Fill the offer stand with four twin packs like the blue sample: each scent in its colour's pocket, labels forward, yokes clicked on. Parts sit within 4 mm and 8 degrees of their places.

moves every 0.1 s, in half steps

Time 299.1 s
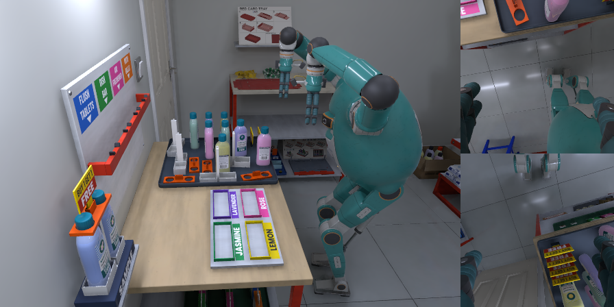C528 R562599598501600500483500401126t500425646i512574647m488574647e581556669 L574600527499600500516500599126t500575645i512426647m488426647e603559460

hold
R502492499e491510499 L502492499e507490502
R504474499501500502500e481516495 L504474499501500502500e522464502
R506454498501500504500e483508489 L504456500501500504500e538434505
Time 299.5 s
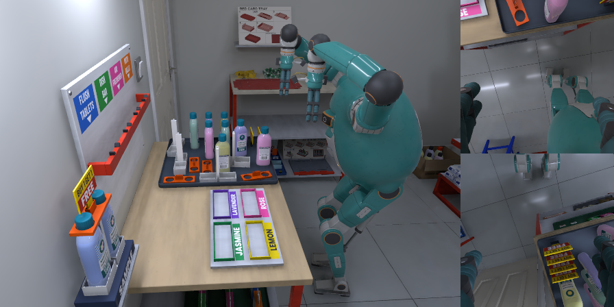C528 R562596598500600500483500401126t500425646i512574647m488574647e579558668 L575597527499600501516500599126t500575645i512426647m488426647e605556461

R506444498e492494486 L504448500e549414511
R502448499501500502500e501490485 L504450500e553412516
R498460501500500500500e505494485 L500458500e548416520
R496478500499500498500e508500488 L494474502499500498500e544418526
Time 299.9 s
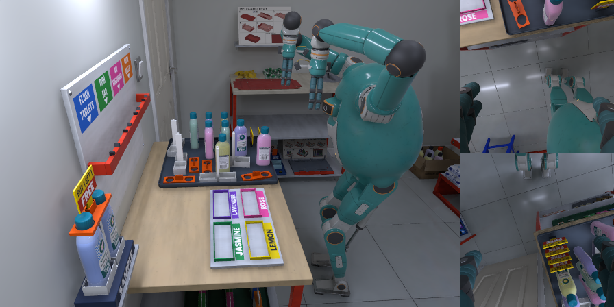C528 R563584598498600500483500401126t500425646i512574647m488574647e579556665 L575585527498600501516500599126t500575645i512426647m488426647e616538464

R492498501499500496500e500518489 L490494502499500496500e524444523
R493510503500500496500e493526494 L494506500e504482511
hold
hold
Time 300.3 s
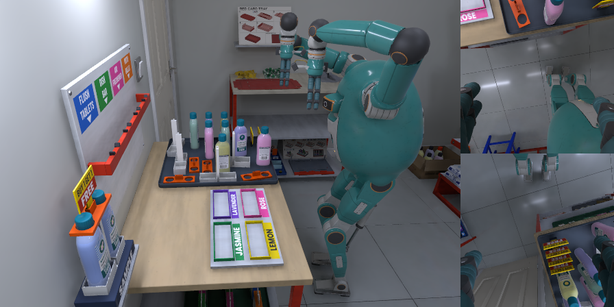C528 R562585598501600500483500401126t500425646i512574647m488574647e579559664 L574586527500600500516500599126t500575645i512426647m488426647e619531467

hold
L503498501
B501502503
B504505508
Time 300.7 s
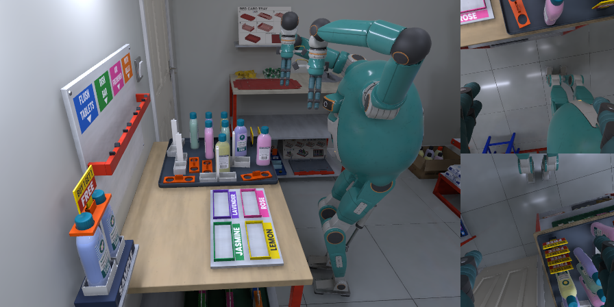C528 R562585598500600500484500401126t500425646i512574647m488574647e578559663 L574586527499600500515500599126t500575645i512426647m488426647e619531467

B507509514
B509514521
B512518528
B514522533
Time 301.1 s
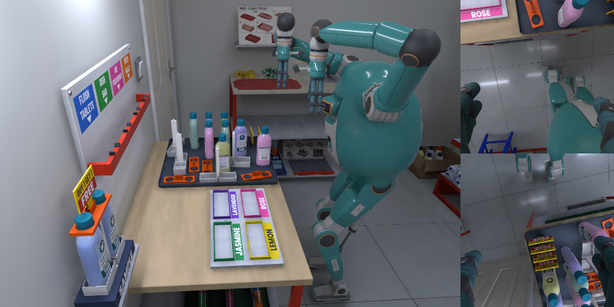C528 R556585588500600500490500401126t500425646i512574647m488574647e569559654 L573586518499600500510500600126t500575645i512426647m488426647e621531460

B517526538
B519529543
B520531548
B521534552
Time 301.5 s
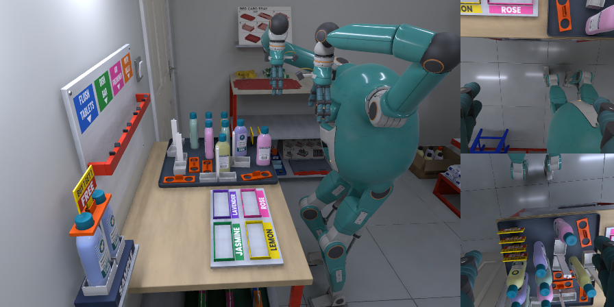C528 R545585560501600500504500400126t500425646i512574647m488574647e550558631 L572586494499600500495500600126t500575645i512426647m488426647e627531446

B523536554
B524537556
B524538558
B525539559
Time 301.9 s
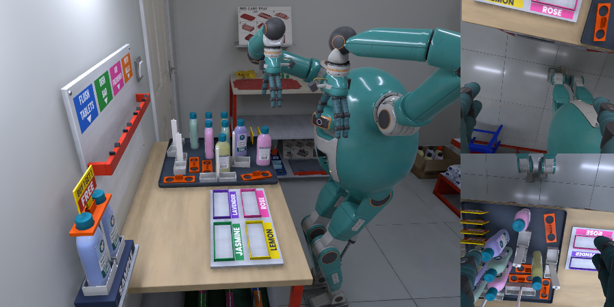C528 R538585531501600500519500402126t500425646i512574647m488574647e531558598 L575586469499600500480500598126t500575645i512426647m488426647e638531429

B525539559
B524539558
B523538556
B523536554
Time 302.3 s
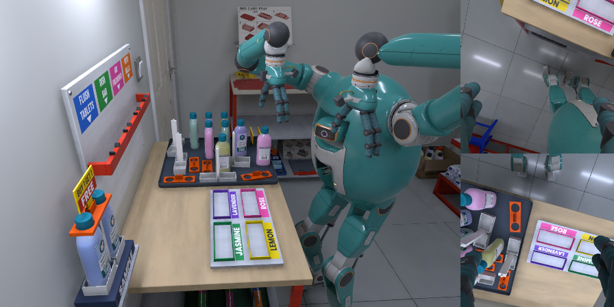C528 R536585492500600500538500408126t500425646i512574647m488574647e516558561 L584586439499600500461500592126t500575645i512426647m488426647e652531413

B522534551
B520531548
B518528543
B516525538
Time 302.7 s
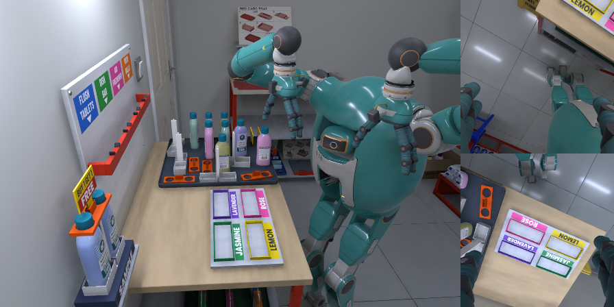C528 R539585465500600501551500414126t500425646i512574647m488574647e510558529 L594586418499600500448500586126t500575645i512426647m488426647e666531402

L501498504500500500500 B514522533
R501500502 B512518527
B510513521
B507509515
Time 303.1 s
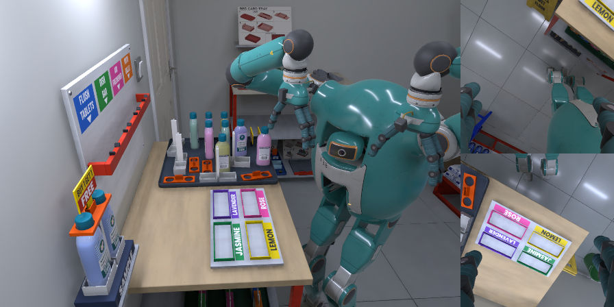C528 R542585451500600501557500418126t500425646i512574647m488574647e508558509 L600586409499600500442500582126t500575645i512426647m488426647e674531397

B503505508
hold
hold
hold
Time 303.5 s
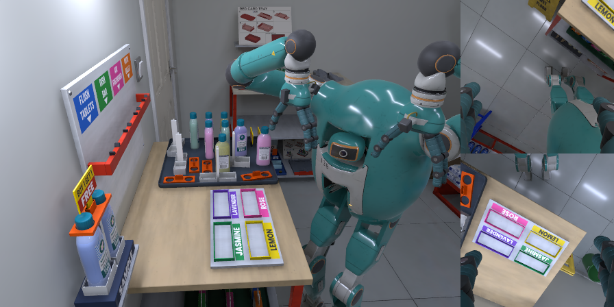C528 R543584449500600500558500419126t500425646i512574647m488574647e508558506 L602585407499600500441500581126t500575645i512426647m488426647e676531396

hold
hold
hold
L500500500
hold
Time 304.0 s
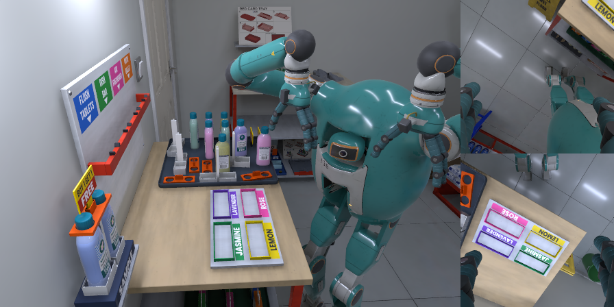C528 R543585449500600500558500419126t500425646i512574647m488574647e508558506 L602586407499600500441500581126t500575645i512426647m488426647e676531396

hold
R491506510500496500500t500503500i500497500m500497500e493494520
R480512525497488499500t500512500i500489500m500489500e483490545
R460522547491478499500i500488500m500488500e472490584
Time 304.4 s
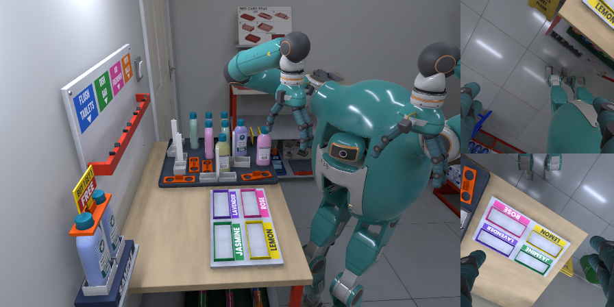C528 R540586452501600499563499423116t500433646i512566647m488566647e506557511 L602586407499600500441500581126t500575645i512426647m488426647e676531396

R445534568489470500500t500510499i500489499m500489499e469490619
R432542584496464500500t500507499i500490499m500490499e477492629
R425548589504458500500t500506500i500489500m500489500e481514617
R423548590506456500500t500506500i500488500m500488500
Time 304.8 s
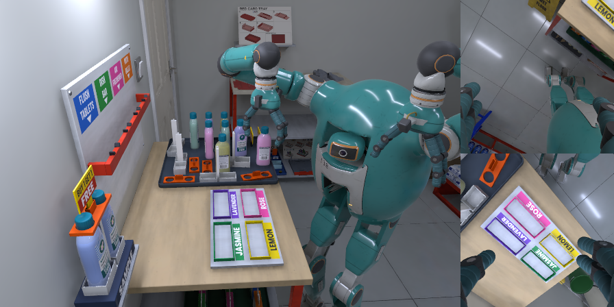C528 R527594467501600496580497440096t500441645i512555646m488555646e501557537 L602586407499600500441500581126t500575645i512426647m488426647e676531396

R421548590506456500500t500506500i500487500m500487500
R420548593504456500500t500508500i500488500m500488500
R421548595504456499500t500508500i500488500m500488500
R423548594502456499500t500509500i500488500m500488500
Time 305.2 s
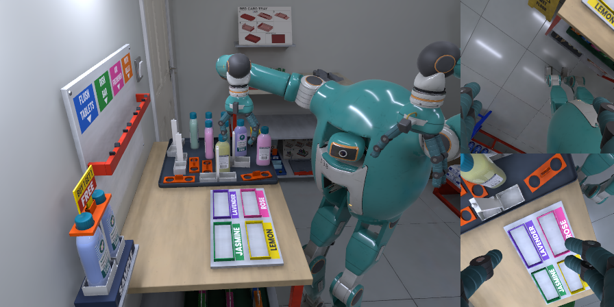C528 R507606490503600500596497473070t500451646i512538647m488538647e500566559 L602586407499600500441500581126t500575645i512426647m488426647e676531396

R424548591500456500500t500509500i500488500m500488500e529516598
R431544582502458499500t500509500i500488500m500488500e531506580
R440536572502464499500t500510500i500488500m500488500
R457526551500474500500t500512500i500495500m500495500
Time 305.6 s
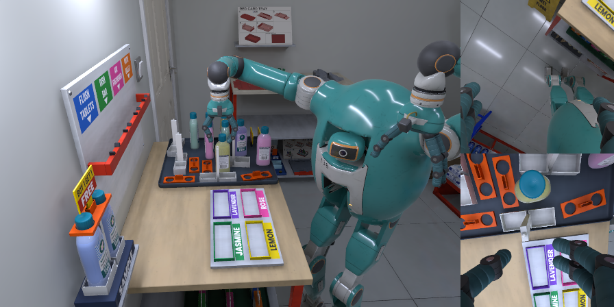C528 R494614505504600500600496499048t500461646i512526647m488526647e506569577 L602585407499600500441500581126t500575645i512426647m488426647e676530397

R474518532500484500500t500512500i500495500m500495500
R486506514t500512500
Rt500504499i500495499m500495499
Rt500519494i500484495m500484495
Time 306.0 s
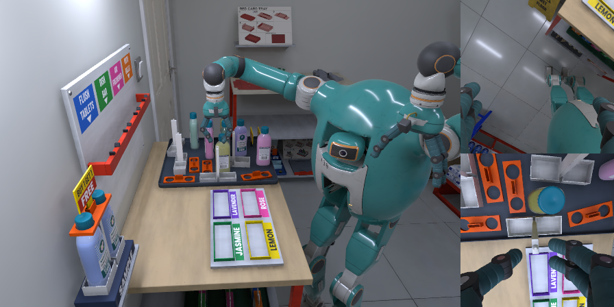C528 R490617509504600500600496506030t500474645i512521646m488521646e508569581 L602586407499600500441500581126t500575645i512426647m488426647e676530396

Rt500504499i500498499m500498499
R501502497t500516495i500491497m500491497
R500514496t500495503i500508503m500508503
R499526496t500498502i500503502m500503502
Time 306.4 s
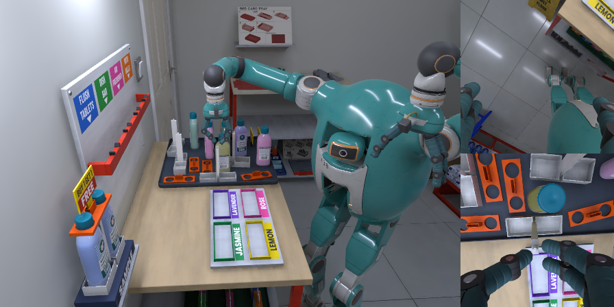C528 R490618509504600500600496506010t500486642i512513644m488513644e507569580 L602586407499600500441500581126t500575645i512426647m488426647e676530397

R499534498i500503502m500503502
R499536498t500503499i500496499m500496499
R500534500t500503501i500496501m500496501
R500528500
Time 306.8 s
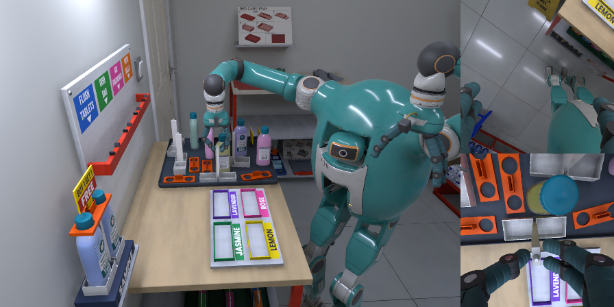C528 R490625509504600500600496505014t500484644i512514646m488514646e507572580 L602586407499600500441500581126t500575645i512426647m488426647e676530396

R500516500500498500500t500502501i500497501m500497501
R500504500t500504500i500497500m500497500
Rt500504499i500496499m500496499
Rt500508497i500493497m500493497
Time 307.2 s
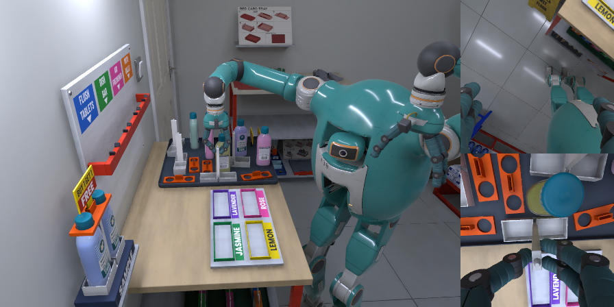C528 R490628509504600501600496506008t500486645i512511647m488511647e507573580 L602586407499600500441500581126t500575645i512426647m488426647e676530396

Rt500512494i500489495m500489495
Rt500514493i500489495m500489495
Rt500513494
hold
hold
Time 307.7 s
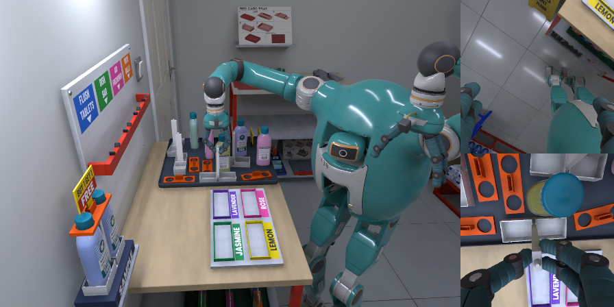C528 R490627509504600501600496506005t500488644i512510646m488510646e507573580 L602586407499600500441500581126t500575645i512426647m488426647e676530396

R500484500
R499466498500502500500
R499448492500504500500
R502440482500510500500
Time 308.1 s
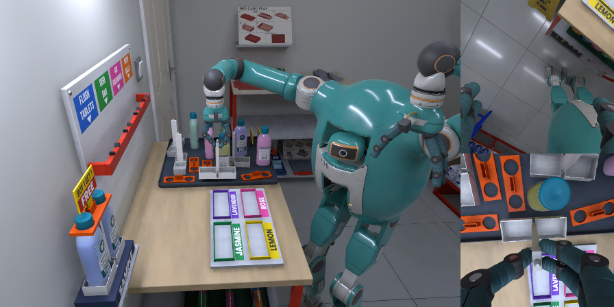C528 R490619508504600500600496504005t500488644i512510646m488510646e507571580 L602586407499600500441500581126t500575645i512426647m488426647e676530396

R504444455500524500500
R505460425500538500500e469492431
R505480397499554498500
R508496377499566498500
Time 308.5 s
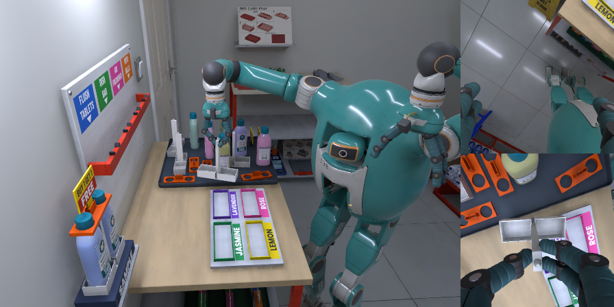C528 R491612490505600499596495471005t500488644i512510646m488510646e501570566 L602586407500600500441500581126t500575645i512426647m488426647e676531396

R510508370500572500500
R509514368500572500500
R509516368498572501500
R510518370498572501500e503502385
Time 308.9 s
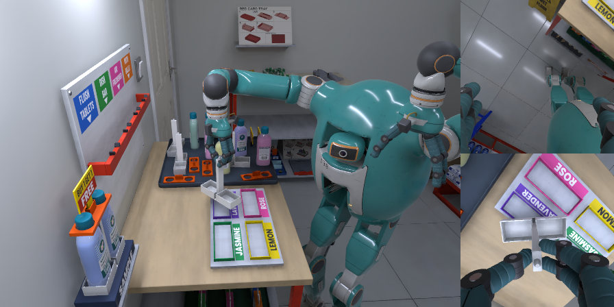C528 R493614464504600497572495431005t500488644i512510646m488510646e497572539 L602586407499600500441500581126t500575645i512426647m488426647e676531396

R510518370498572501500e514498381
R508516370498572501500e524500379
R508516381498566501500
R506516399499556503500
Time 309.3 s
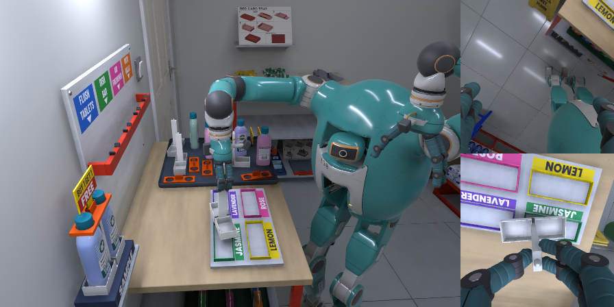C528 R496618437503600496528495404005t500488644i512510646m488510646e502572512 L602586407499600500441500581126t500575645i512426647m488426647e676530396

R504510428497540503500
R502506454496526501500
R501504480498512501500
R500502496
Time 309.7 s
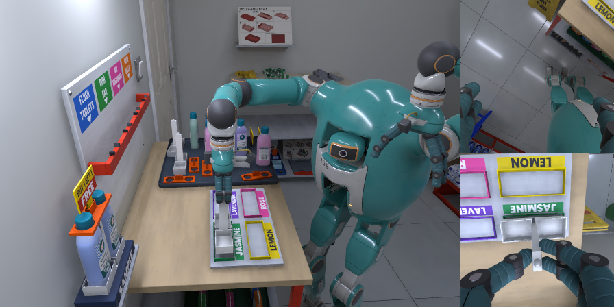C528 R497620425501600495506495400005t500488644i512510646m488510646e507573501 L602586407499600500441500581126t500575645i512426647m488426647e676531396

hold
hold
R498502501497502499500
R497506499497502497500
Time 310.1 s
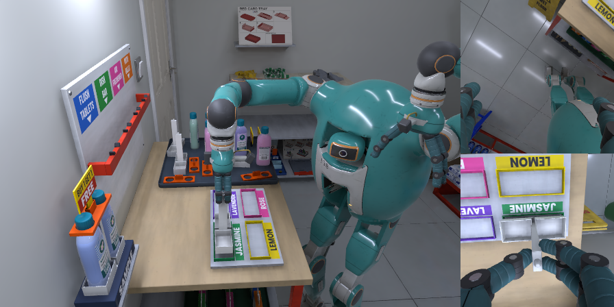C528 R497620425502600494505494400005t500488644i512510646m488510646e507573502 L602586407499600500441500581126t500575645i512426647m488426647e676531396

R500512500
R500514500
R500516500
R500518500
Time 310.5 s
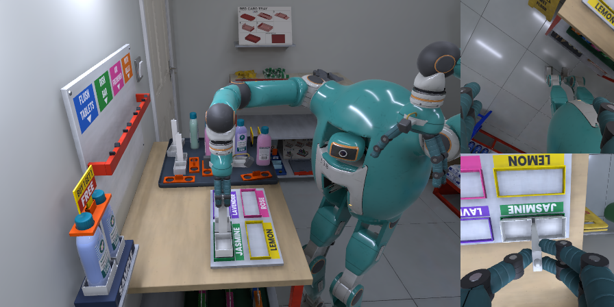C528 R497623425502600493505493400005t500488644i512510646m488510646e506575502 L602586407499600500441500581126t500575645i512426647m488426647e676531396

R500516500
R500514500
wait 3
Rt500509496i500492497m500492497
Rt500503499i500497499m500497499
Rt500499500i500501500m500501500
Rt500498500i500502500m500502500
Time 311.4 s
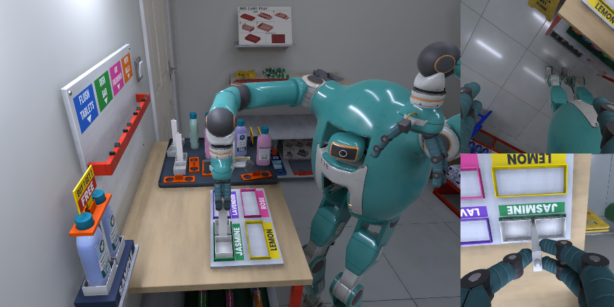C528 R497626425502600493505493400007t500487644i512511646m488511646e506577503 L602586407499600500441500581126t500575645i512426647m488426647e676531396

R500502500i500502500m500502500
hold
R500498500t500497500i500503500m500503500
R500484500t500494500i500506500m500506500
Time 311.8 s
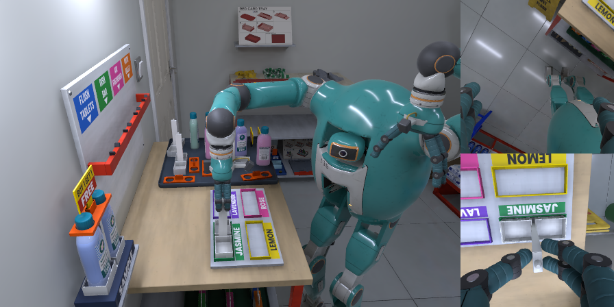C528 R497626425503600493505493400010t500485644i512513646m488512646e506577503 L602586407499600500441500581126t500575645i512426647m488426647e676531396

R500468500t500495500
R498450505t500488501i500513501m500513501
R498438516t500488501i500514501m500514501e499462513
R491438542t500490501i500511500m500511500
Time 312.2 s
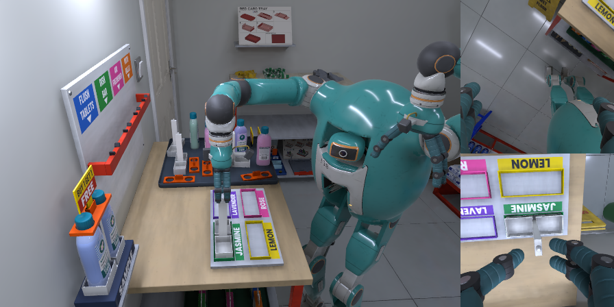C528 R496616427502600493506493400034t500474645i512525647m488524647e506571503 L602586407499600500441500581126t500575645i512426647m488426647e676531396

R484450570
R478464599
R474478617502500499500
R472488627e476494616
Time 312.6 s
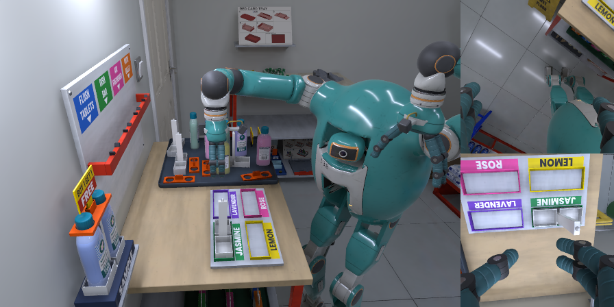C528 R492608443502600493506493400044t500469646i512530646m488530646e500568522 L602586407499600500441500581126t500575645i512426647m488426647e676531396

R473494626503500501500e486494619
R473498626e495498615
R472502627504500499500e504498612
R471498625
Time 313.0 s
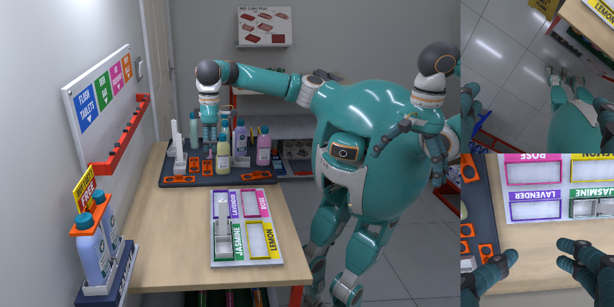C528 R485607474501600494506494400044t500469646i512530646m488530646e498567549 L602586407499600500441500581126t500575645i512426647m488426647e676531396

R473502624
R473500626502500499500
R472498627
R471500625504500499500
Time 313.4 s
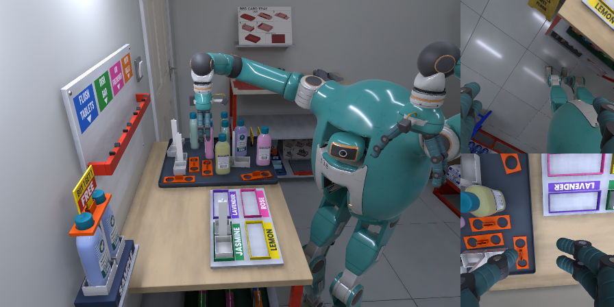C528 R479607502501600495506495400044t500469646i512530646m488530646e504566572 L602586407499600500441500581126t500575645i512426647m488426647e676531396

R473500624504500500500
R473500624
R471500625
R472500627502500499500
